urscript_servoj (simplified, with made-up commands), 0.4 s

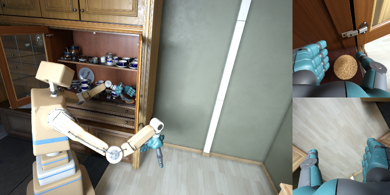R joints 48 44 75 -139 117 93, 621 -463 716, -1 0 -100, -1 100 0, 156, tips 0 -96 181, 43 93 184, 14 93 184, -14 93 184, -43 93 184. L joints 45 41 81 71 -60 41, 803 267 855, 73 -53 -44, -67 -67 -30, 96, tips 0 64 181, 43 -58 183, 14 -58 183, -14 -58 183, -43 -58 183. Torso joints 285. Camera 13 -1235 1618, 50 76 -41, 85 -53 6
right: servoj([0.8369, 0.7680, 1.3177, -2.4294, 2.0419, 1.6248])
right: rq_move(0)
right: set_thumb([0.000, -0.096, 0.181])
right: set_index([0.043, 0.093, 0.184])
right: set_middle([0.014, 0.093, 0.184])
right: set_ring([-0.014, 0.093, 0.184])
right: set_little([-0.043, 0.093, 0.184])
left: servoj([0.7774, 0.7187, 1.4177, 1.2414, -1.0452, 0.7201])
left: rq_move(99)
left: set_thumb([0.000, 0.064, 0.181])
left: set_index([0.043, -0.058, 0.183])
left: set_middle([0.014, -0.058, 0.183])
left: set_ring([-0.014, -0.058, 0.183])
left: set_little([-0.043, -0.058, 0.183])
set_torso([0.285])

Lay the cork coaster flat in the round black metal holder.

right: servoj([0.8373, 0.7685, 1.3172, -2.4286, 2.0426, 1.6249])
left: servoj([0.8050, 0.7089, 1.3780, 1.2248, -1.1009, 0.7349])
left: rq_move(109)
left: set_thumb([0.000, 0.058, 0.181])
left: set_index([0.043, -0.056, 0.183])
left: set_middle([0.014, -0.056, 0.183])
left: set_ring([-0.014, -0.056, 0.183])
left: set_little([-0.043, -0.056, 0.183])
